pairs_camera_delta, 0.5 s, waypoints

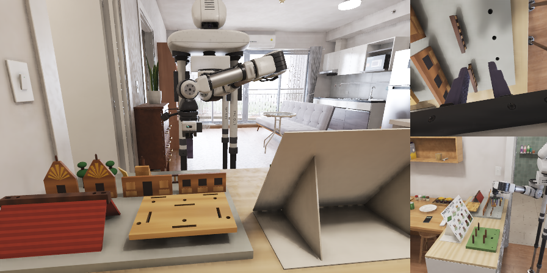R -54 60 731, 2 97 23, -9 -23 97, 32. Base. Camera 344, -1 -97 -23

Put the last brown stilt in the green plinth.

position x=-181 y=+3 z=+28 rotation rx=+0.0 ry=+0.0 rz=+0.2 | base forward=+0 left=+0 turn_left=+0.0
